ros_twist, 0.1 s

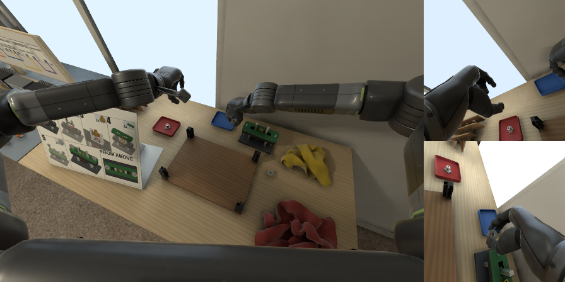R 519 -70 114, 0 -1 -100, 87 50 0, 17, tips 16 31 124, 24 62 126, 6 63 126, -10 43 56, -22 42 51. L 515 130 252, 36 -6 -93, -91 21 -36, 26, tips 15 -18 125, 15 -75 126, 6 -43 74, -10 -40 66, -21 -39 60. Base. Head 2 55. Camera 70 3 625, 56 2 -83, 4 -100 0

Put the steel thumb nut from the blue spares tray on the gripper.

right_twist: {linear: {x: 0.012, y: -0.149, z: -0.010}, angular: {x: 0.00, y: -0.02, z: 0.43}}
right_gripper: {position: 0.002}
right_thumb: {thumb_x: 0.000, thumb_y: 0.000, thumb_z: 0.000}
right_index: {index_x: 0.000, index_y: 0.000, index_z: 0.000}
right_middle: {middle_x: 0.000, middle_y: 0.000, middle_z: 0.000}
right_ring: {ring_x: 0.000, ring_y: 0.000, ring_z: 0.000}
right_little: {little_x: 0.000, little_y: 0.000, little_z: 0.000}
left_twist: {linear: {x: 0.000, y: 0.000, z: 0.000}, angular: {x: 0.00, y: 0.00, z: 0.00}}
left_gripper: {position: 0.026}
left_thumb: {thumb_x: 0.000, thumb_y: 0.000, thumb_z: 0.000}
left_index: {index_x: 0.000, index_y: 0.000, index_z: 0.000}
left_middle: {middle_x: 0.000, middle_y: 0.000, middle_z: 0.000}
left_ring: {ring_x: 0.000, ring_y: 0.000, ring_z: 0.000}
left_little: {little_x: 0.000, little_y: 0.000, little_z: 0.000}
cmd_vel: {linear: {x: 0.000, y: 0.000}, angular: {z: 0.00}}
head: {pan: 0.00, tilt: 0.00}
